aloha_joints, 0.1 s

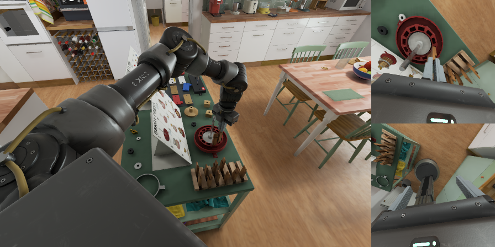R joints 136 38 -85 139 -81 49 -162, 322 -216 494, 0 0 -100, 0 -100 0, 110. L joints 97 17 -127 70 -58 18 -46, 625 234 162, 0 0 -100, -20 -98 0, 5. Torso joints 919. Base. Head 38 46. Camera 113 50 736, 54 43 -72, 62 -78 0
[1.691, 0.297, -2.220, 1.222, -1.020, 0.307, -0.797, 0.05, 2.370, 0.658, -1.475, 2.434, -1.410, 0.848, -2.828, 1.00, 0.919, 0.000, 0.000, 0.000, 0.670, 0.811]

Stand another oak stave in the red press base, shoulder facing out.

[1.682, 0.292, -2.219, 1.217, -1.016, 0.303, -0.795, 0.00, 2.369, 0.658, -1.475, 2.434, -1.410, 0.848, -2.829, 1.00, 0.919, 0.000, 0.000, 0.000, 0.669, 0.811]
